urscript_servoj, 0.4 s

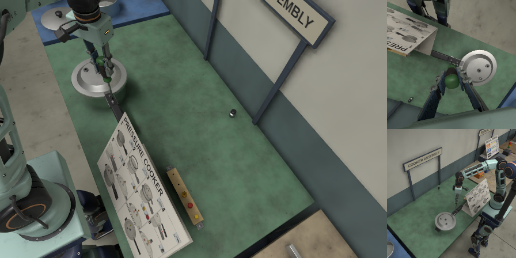R joints -12 13 40 103 -8 68 -161, 321 316 1179, -1 0 -100, -59 81 1, 30. Torso joints 443. Base. Camera 246 -271 1767, 32 39 -86, 86 -49 10
servoj([-0.2171, 0.2211, 0.6972, 1.8006, -0.1448, 1.1813, -2.8087])
rq_move(199)
set_torso([0.443])
set_base([0.000, 0.000, 0.0000])

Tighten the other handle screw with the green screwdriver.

servoj([-0.2125, 0.2061, 0.6990, 1.8277, -0.1360, 1.1654, -2.8094])
rq_move(216)
set_base([0.000, 0.000, 0.0001])
